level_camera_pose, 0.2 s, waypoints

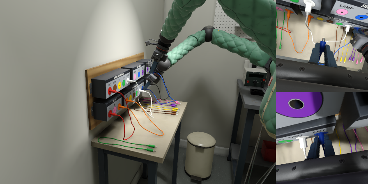R 53 391 1328, -54 81 21, 36 0 93, 14. L 83 229 1118, -35 93 13, 36 0 93, 14. Base. Camera 1321, 0 30 95, 100 -1 0
R513598582446581521536500593014 L521557529465593513536500593014 B500500500

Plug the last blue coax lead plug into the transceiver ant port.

R513598582445581521536500593000 L521557529465593513536500593000
